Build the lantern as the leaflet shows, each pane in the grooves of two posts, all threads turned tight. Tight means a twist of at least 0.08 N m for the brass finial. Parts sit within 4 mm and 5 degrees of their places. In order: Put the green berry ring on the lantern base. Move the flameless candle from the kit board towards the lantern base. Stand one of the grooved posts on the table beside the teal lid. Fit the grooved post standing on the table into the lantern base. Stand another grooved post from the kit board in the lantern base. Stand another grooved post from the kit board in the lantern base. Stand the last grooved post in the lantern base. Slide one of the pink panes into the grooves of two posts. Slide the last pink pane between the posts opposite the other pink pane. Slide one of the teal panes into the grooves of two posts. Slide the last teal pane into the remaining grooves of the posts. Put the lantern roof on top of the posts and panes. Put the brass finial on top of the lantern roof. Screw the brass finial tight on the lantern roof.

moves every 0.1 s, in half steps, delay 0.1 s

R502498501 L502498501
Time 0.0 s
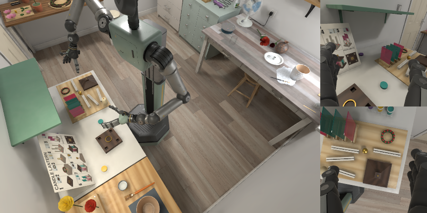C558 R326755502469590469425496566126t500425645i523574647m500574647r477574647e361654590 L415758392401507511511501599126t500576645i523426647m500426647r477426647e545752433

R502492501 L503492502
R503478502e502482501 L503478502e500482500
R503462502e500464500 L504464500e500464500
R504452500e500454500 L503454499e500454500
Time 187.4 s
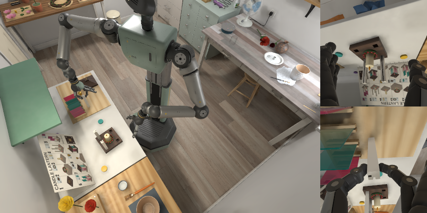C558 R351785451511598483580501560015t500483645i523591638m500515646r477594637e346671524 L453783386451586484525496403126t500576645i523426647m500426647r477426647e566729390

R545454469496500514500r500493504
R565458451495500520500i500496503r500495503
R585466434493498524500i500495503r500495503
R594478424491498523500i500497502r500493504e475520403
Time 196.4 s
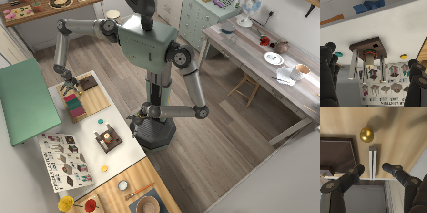C558 R315806489481594527421502439032t500474645i523602629m500524646r477602630e343678512 L453783386451586484525496403126t500576645i523426647m500426647r477426647e566729390

R501528510500510504500e498516480
R501510503e500510493
Re500504496
hold
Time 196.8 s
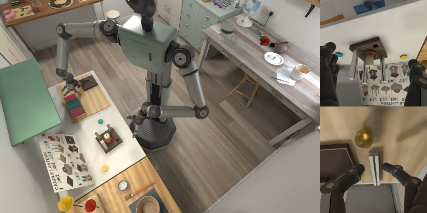C558 R315810490481594528418500442032t500474645i523602629m500524646r477602630e343680510 L453783386451586484525496403126t500576645i523426647m500426647r477426647e566729390

hold
R501510505
R500522512
R496532514
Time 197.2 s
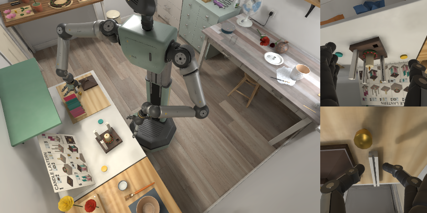C558 R314812491481594528418500442032t500474645i523602629m500524646r477602630e343682509 L453783386451586484525496403126t500576645i523426647m500426647r477426647e566729390

R496534514
R498528511
R499516506
R500506504
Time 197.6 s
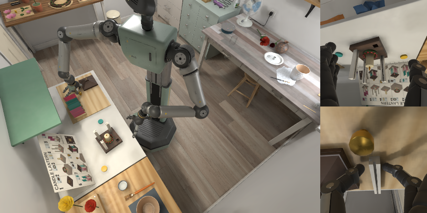C558 R313819493480594528418500442032t500474645i523602629m500524646r477602630e343685506 L453783386451586484525496403126t500576645i523426647m500426647r477426647e566729390

hold
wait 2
Rt500503500m500498500
Rt500505500m500496500
hold
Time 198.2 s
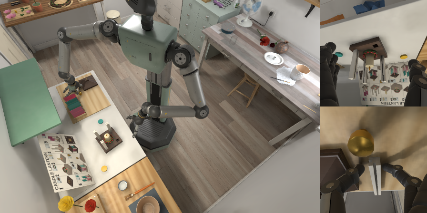C558 R313819493480594528418500442030t500475645i523602629m500523646r477602630e343685506 L453783386451586484525496403126t500576645i523426647m500426647r477426647e566729390

Rt500505500m500496500
Rt500505500m500496500
Rt500505500
Rt500505500m500496500
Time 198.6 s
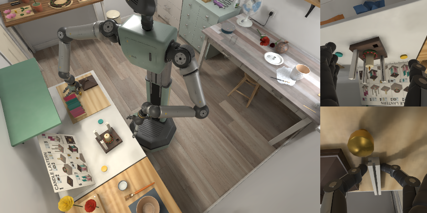C558 R313819493480594528418500442020t500481645i523602629m500518646r477602630e343685506 L453783386451586484525496403126t500576645i523426647m500426647r477426647e566729390

Rt500505500m500496500
Rt500500499m500499500r500499501
Rt500499500i500499501
R502492501r500498502
R501484503498498499500i500498501r500498502
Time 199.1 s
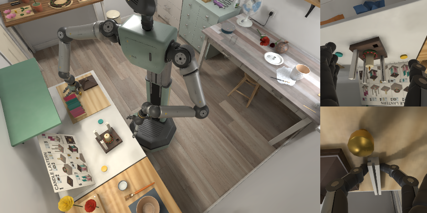C558 R313819493480594528418500442019t500482645i523602630m500518647r477601630e343685506 L453783386451586484525496403126t500576645i523426647m500426647r477426647e566729390

R497470505495498497500t500502499m500498499
R494454510491500495500r500499500
R489440519490502494500i500499501
R483432527489500491500t500501500
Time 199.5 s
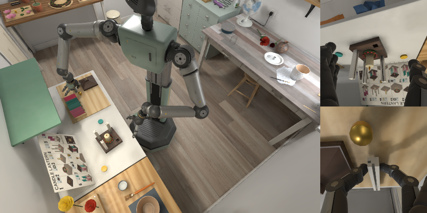C558 R312812495483596524419500442018t500482645i523600631m500518646r477599632e344678515 L453783386451586484525496403126t500576645i523426647m500426647r477426647e566729390

R476428535489500491500
R471434541488500493500
R465440549486500492500
R461448556487500490500e521480546
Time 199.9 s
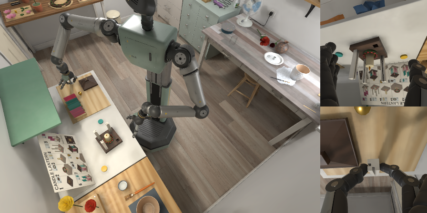C558 R306797502489598515419500442018t500482645i523599632m500518646r477596635e348669529 L453783386451586484525496403126t500576645i523426647m500426647r477426647e566729390

R458458561487500490500e517490534
R455472562486500492500
R458484561488500493500
R464494555491500492500
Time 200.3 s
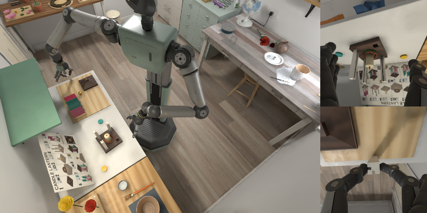C558 R296790515496600505419500442018t500482645i523599632m500517646r477596635e351668535 L453783386451586484525496403126t500576645i523426647m500426647r477426647e566729390

R472498542494502494500
R480498530495502497500
R491498518m500499500
R499498509
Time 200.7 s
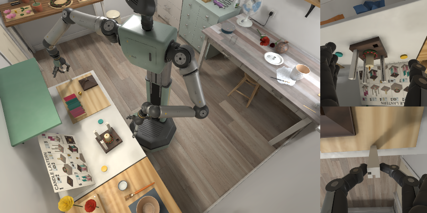C558 R291790524500600500418500442018t500482645i523599632m500517646r477596635e350669532 L453783386451586484525496403126t500576645i523426647m500426647r477426647e566729390

hold
hold
hold
hold
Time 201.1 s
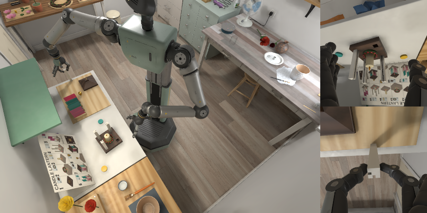C558 R291790524500600500418500442018t500482645i523599632m500518646r477596635e349669532 L453783386451586484525496403126t500576645i523426647m500426647r477426647e566729390

Rt500504499m500495499r500505496
R503496499t500511496i500497502m500483494r500503497
R503488499t500520491i500494505m500471486r500501499
R505478499t500525487i500494505m500464479r500496503
R512468491i500493505r500494505
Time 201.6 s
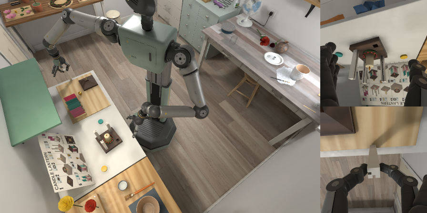C558 R290788524500600500418500442014t500484644i523596635m500515646r477597633e350668534 L453783386451586484525496403126t500576645i523426647m500426647r477426647e566729390

R521458478500498500500t500525488i500493505m500464479r500494505
R543460456t500524488i500494504r500493505
R566466435503498499500i500494504r500496503
R581474421504494500500e515492525
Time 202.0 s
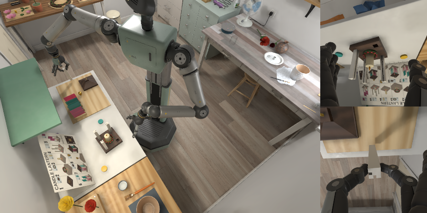C558 R299780514500600501419501441013t500485644i523588641m500516646r477590639e354664540 L453783386451586484525496403126t500576645i523426647m500426647r477426647e566729390

R593480414506488501500e511500516
R601484414504480500500
R609488414505474499500
R610492420504472498500
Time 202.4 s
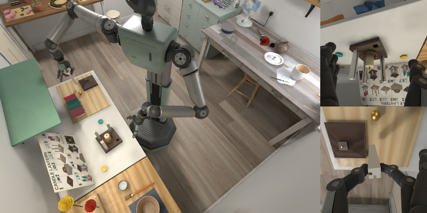C558 R317777498499600505426502433013t500485644i523585642m500516646r477590640e355664542 L453783386451586484525496403126t500576645i523426647m500426647r477426647e566729390

R613494419502468497500
R613494422500464496500
R613496426498462496500
R612498428493460496500
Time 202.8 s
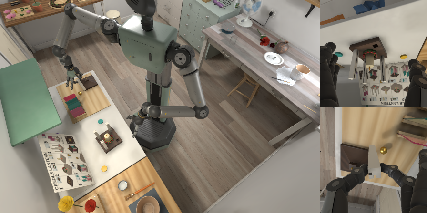C558 R341776480499600506445504417013t500485644i523585642m500516646r477589640e351665536 L453783386451586484525496403126t500576645i523426647m500426647r477426647e566729390

R613498426491458495500
R614500424490456494500
R614500424489456495500
R613500422489456495500
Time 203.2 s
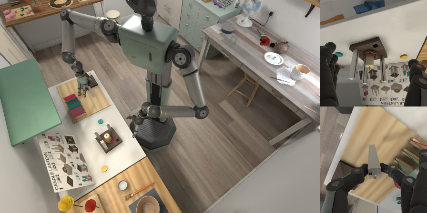C558 R368777460502600498479499402013t500485644i523585642m500516646r477589640e345671523 L453783386451586484525496403126t500576645i523426647m500426647r477426647e565729390

R606502422488456497500e473534406
R606502419485456498500e480530391
R603500415485456498500
R602502410486456501500
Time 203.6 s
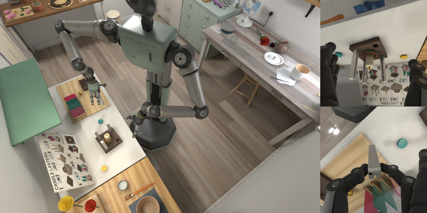C558 R390777442505599490512489401013t500485644i523585642m500516646r477589640e341679500 L453783386451586484525496403126t500576645i523426647m500426647r477426647e566729390

R595504406484460504500
R590504398483460508500e524538353
R582504396486462512500e535530350
R575502389486466515500e550524353
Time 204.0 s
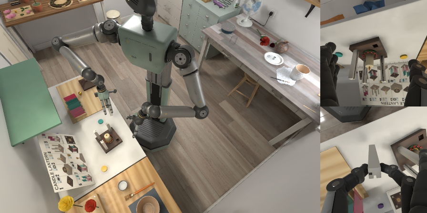C558 R407778422504598481538481409013t500485644i523585642m500516646r477589640e345687468 L453783386451586484525496403126t500576645i523426647m500426647r477426647e566729390

R565504385486468515500e561518369
R553506387489474514500
R543508391490476513500
R528510412492482509500
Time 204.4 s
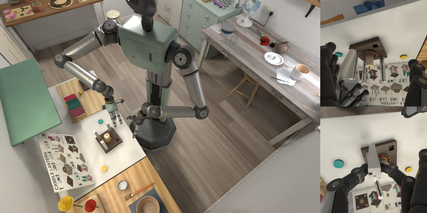C558 R420780397498596474559480422013t500485644i523585642m500516646r477589640e358690443 L454783386451586484525496403126t500576645i523426647m500426647r477426647e566729390

R517512430494488506500
R508512456496492502500
R503508476499496502500
hold
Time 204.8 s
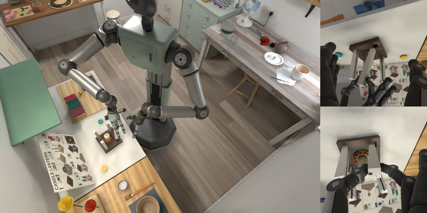C558 R423783383496596471567481428013t500485644i523585642m500516646r477589640e364692437 L454783386451586484525496403126t500576645i523426647m500426647r477426647e566729390

hold
R501498503497500501500
hold
hold
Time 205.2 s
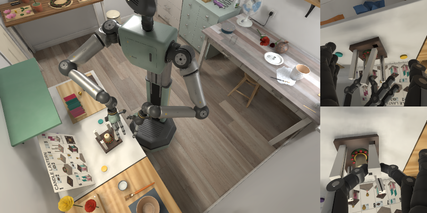C558 R423783382496595470567480428013t500485644i523585642m500516646r477589640e364692437 L454783386451586484525496403126t500576645i523426647m500426647r477426647e566729390

hold
hold
R498498503t500523489m500463478r500499500
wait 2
R501500503r500496502
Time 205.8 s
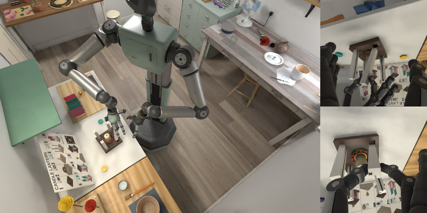C558 R423783382496595470567480428013t500485644i523585642m500516646r477588640e364692437 L454783386451586484525496403126t500576645i523426647m500426647r477426647e566729390

Rr500494503
hold
R501498503499498497500r500495503
R500498504499498495500r500495502
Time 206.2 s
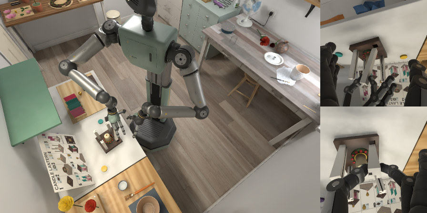C558 R423783382496595470567480429013t500485644i523585642m500516646r477583643e363692438 L454783386451586484525496403126t500576645i523426647m500426647r477426647e566729390

R498500503497500493500
R498502503497498493500
R501508503499498495500
R501514503
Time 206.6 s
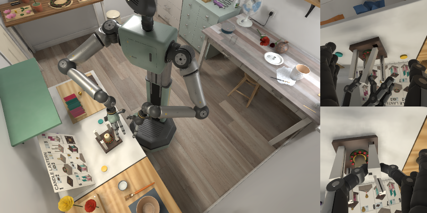C558 R422784383501595469567476430013t500485644i523585642m500516646r477578645e361693442 L454783386451586484525496403126t500576645i523426647m500426647r477426647e566729390

R501514503e499502502
R501510505
R501504505503500499500
R501502503507500500500
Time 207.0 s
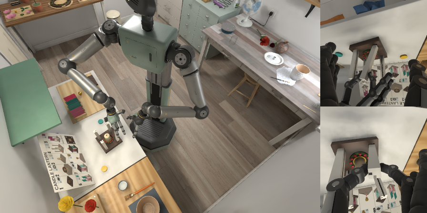C558 R422787383502595469567476430013t500485644i523585642m500516646r477578645e361693442 L454783386451586484525496403126t500576645i523426647m500426647r477426647e566729390

R501500491513500498500
R498500480519500500500
R497500475522500499500
R500502477520500498500
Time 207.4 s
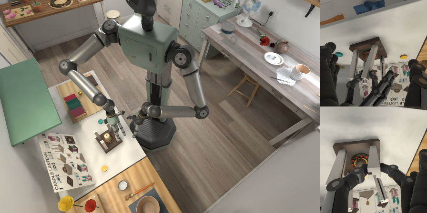C558 R422787380502598479567483428013t500484644i523585642m500515646r477578645e365692436 L454783386451586484525496403126t500576645i523426647m500426647r477426647e566729390

R499502486514500499500
hold
R500498500
hold
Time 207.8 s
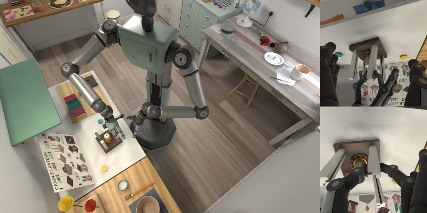C558 R422788377503599488567489426013t500484644i523585642m500515646r477578645e368692432 L454783386451586484525496403126t500576645i523426647m500426647r477426647e566729390

R501498503
R499502497504500500500
R498506487510500499500
R499510483514500499500
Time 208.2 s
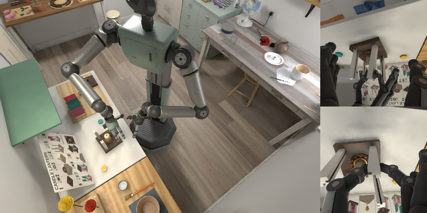C558 R422788377503599490567490426013t500484644i523585642m500515646r477578645e370692431 L454783386451586484525496403126t500576645i523426647m500426647r477426647e566729390

R500512484512500500500
R501508491507500500500
R500502500
hold
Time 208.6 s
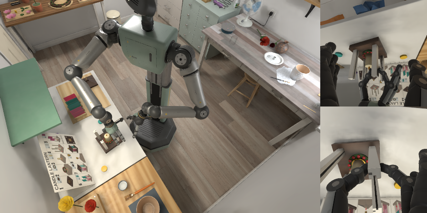C558 R422790373504600497567496426013t500485644i523585642m500515646r477578645e375692427 L454783386451586484525496403126t500576645i523426647m500426647r477426647e566729390

hold
hold
Rt500512495m500480491
Rt500499500m500499500
Rm500501500
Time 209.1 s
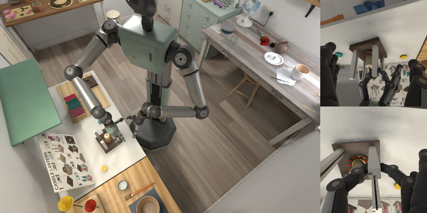C558 R422790373504600497567495426017t500483644i523585642m500517646r477578645e375692427 L454783386451586484525496403126t500576645i523426647m500426647r477426647e566729390

Rt500499500
hold
Rt500499500m500500499
Rt500495500i500501499m500504500r500502499
Rt500491500i500509494m500507500r500512494
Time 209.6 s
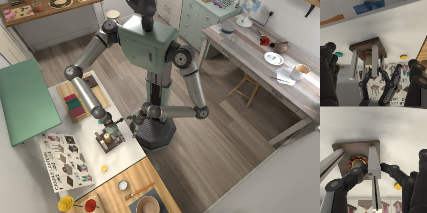C558 R422790374504600497567496426020t500481644i523585642m500519646r477578645e375692427 L454783386451586484525496403126t500576645i523426647m500426647r477426647e566729390

Ri500510493r500517491
Rt500495500i500511492m500503500r500516490
Ri500510492r500512491
Ri500508493r500505496
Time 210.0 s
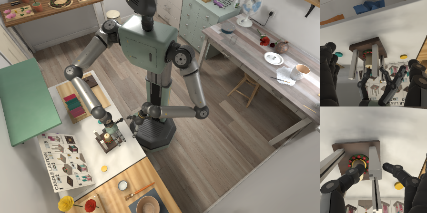C558 R422791374504600497567496426032t500474644i523596634m500524646r477595636e375692427 L454783386451586484525496403126t500576645i523426647m500426647r477426647e566729390

R499494502i500506495
R499484502
R499468502r500504497
R501450503r500504496e491456492
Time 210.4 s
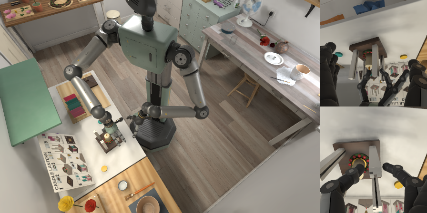C558 R422786374504600497567495426032t500474644i523602629m500524646r477599633e374691427 L454783386451586484525496403126t500576645i523426647m500426647r477426647e566729390

R498446503e494448487
R497456505r500504496e496458491
R499474506r500502498e500472493
R498490503
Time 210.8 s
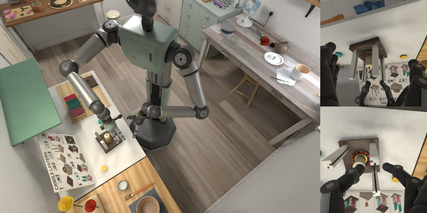C558 R421778374504600497567496426032t500474644i523602629m500524646r477598633e372681426 L454783386451586484525496403126t500576645i523426647m500426647r477426647e566729390

hold
hold
Rr500502498
Rt500500501r500507494
Rt500493503i500496503m500507502r500503497
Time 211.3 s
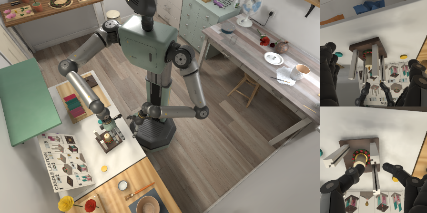C558 R421778374504600497567495426032t500474644i523602629m500524646r477597634e372681426 L454783386451586484525496403126t500576645i523426647m500426647r477426647e566729390

R501498503t500477505i500487509m500522504r500496503
Rt500460503i500478515m500539503r500480513
Rt500459499i500476514m500541499r500476514
Rt500467495m500527497
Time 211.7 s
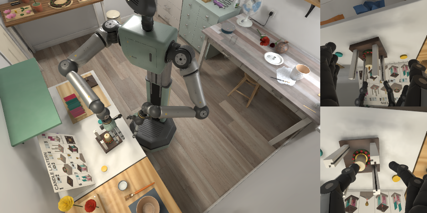C558 R421778374504600497567495426084t500450650i523588640m500551651r477589639e372681426 L454783386451586484525496403126t500576645i523426647m500426647r477426647e566729390

Rt500482495m500516496r500489505
Rt500490497
hold
Rt500499499i500497500m500499499r500497500
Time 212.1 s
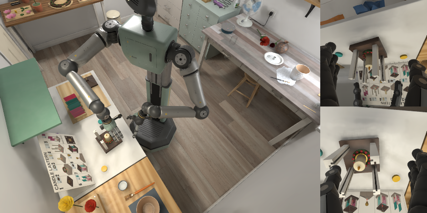C558 R421778374504600497567495426126t500425645i523575646m500573647r477574647e372681426 L454783386451586484525496403126t500576645i523426647m500426647r477426647e566729390

R494494506t500505500i500494501m500495500r500494500
R486488512499502502500t500509500i500491501m500492500r500492500
R468482522493502503500t500510500i500490500m500490500r500491500
R449480537485502505500t500509499i500489499m500489499r500490499
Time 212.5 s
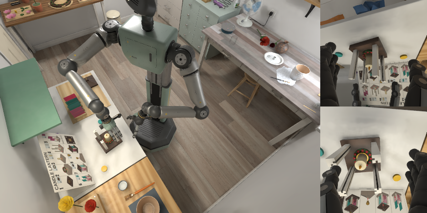C558 R419777375503600497566495425118t500431646i523567647m500567647r477567647e368680429 L454783386451586484525496403126t500576645i523426647m500426647r477426647e566729390

R427480551476502509500t500508499i500490499m500489499r500489499
R408482563468504513500t500507500i500490500m500489500r500490500
R401488571469504516500t500506499i500490500m500490500r500490500e422488612
R399494574475506518500t500507499i500489500m500489500r500489500e432490615
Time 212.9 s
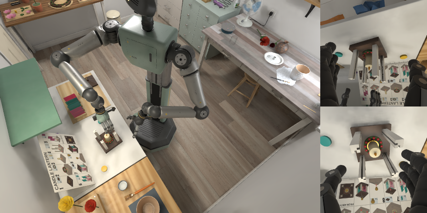C558 R402773386495597478565486425096t500440645i523555647m500553646r477555647e351677450 L454783386451586484525496403126t500576645i523426647m500426647r477426647e566729390

R397498573483506516500t500507499i500488500m500488500r500488500e448492616
R395502572494506513500t500508500i500488500m500488500r500488500e460492612
R395506572504506509500t500509500i500488500m500488500r500488500e469488605
R398512571509508508500t500510500i500488500m500488500r500488500
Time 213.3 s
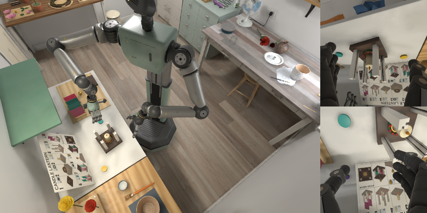C558 R379773402484594469563486424075t500448645i523541647m500540646r477541647e342675475 L453783386451586484525496403126t500576645i523426647m500426647r477426647e566729390

R396516570515508502500t500510500i500488500m500488500r500488500
R398520567520506498500t500510500i500488500m500488500r500488500
R401522562519504495500t500510500i500488500m500488500r500488500
R409524557518504494500t500511500i500489500m500490500r500489500
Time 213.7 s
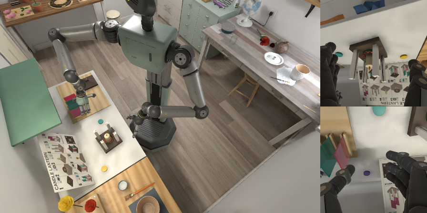C558 R356777418482597482560496420051t500458645i523527647m500526647r477527647e340674492 L453783386451586484525496403126t500576645i523426647m500426647r477426647e566729390

R424524547513504494500t500512500i500495500m500495500r500495500
R443524536508502495500t500512500i500496500m500497500r500496500e500498519
R465518523t500512500e500498512
R484510511500502500500i500499500m500499500r500499500e500498504
